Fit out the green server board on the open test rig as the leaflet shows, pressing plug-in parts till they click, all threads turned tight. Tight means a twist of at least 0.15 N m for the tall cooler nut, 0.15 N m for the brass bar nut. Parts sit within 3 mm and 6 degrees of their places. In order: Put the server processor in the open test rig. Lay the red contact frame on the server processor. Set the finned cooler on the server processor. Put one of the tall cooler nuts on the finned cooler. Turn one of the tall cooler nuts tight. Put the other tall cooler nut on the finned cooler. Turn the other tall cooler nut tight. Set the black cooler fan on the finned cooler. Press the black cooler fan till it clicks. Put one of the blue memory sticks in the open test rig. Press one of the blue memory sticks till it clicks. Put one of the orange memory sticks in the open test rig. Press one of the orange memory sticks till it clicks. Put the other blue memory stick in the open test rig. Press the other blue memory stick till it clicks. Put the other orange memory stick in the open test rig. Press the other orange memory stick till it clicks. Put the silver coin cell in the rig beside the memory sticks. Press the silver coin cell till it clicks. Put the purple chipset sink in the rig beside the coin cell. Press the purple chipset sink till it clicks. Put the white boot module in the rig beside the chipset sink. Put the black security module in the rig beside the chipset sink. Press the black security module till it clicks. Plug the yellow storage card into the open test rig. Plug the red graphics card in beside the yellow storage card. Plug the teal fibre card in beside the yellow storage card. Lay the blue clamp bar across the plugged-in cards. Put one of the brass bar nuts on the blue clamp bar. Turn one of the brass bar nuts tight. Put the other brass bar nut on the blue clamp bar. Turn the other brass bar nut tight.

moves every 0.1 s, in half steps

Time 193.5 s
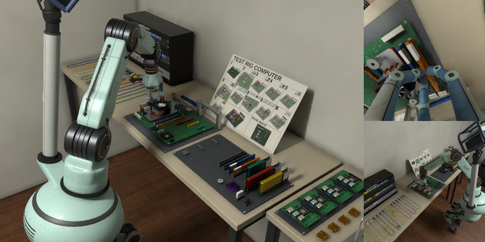C532 R469707634502600504540496592002t500492644i511507646m494502645e452604558

R502508501
R501510503
R501512503
R504512501t500512493
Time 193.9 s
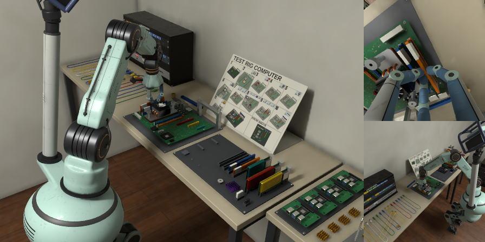C532 R469708635500600503540497592002t500492644i511506646m495501645e452604558

hold
R499500502
R499496502
hold
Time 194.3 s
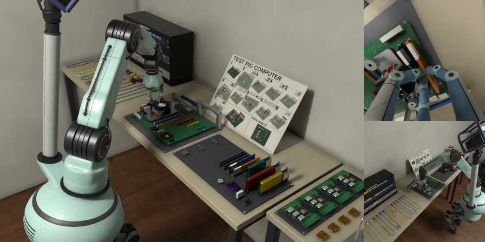C532 R469708635500600503540497592002t500492644i511506646m495501645e452605559

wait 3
Rt500509495i482490489m514496492
Rt500503499i493496497m505499498
Rt500499500i501500500m499501500
Rt500499500i502501500m498502500
R502500501500502500500t500500499
R500498500
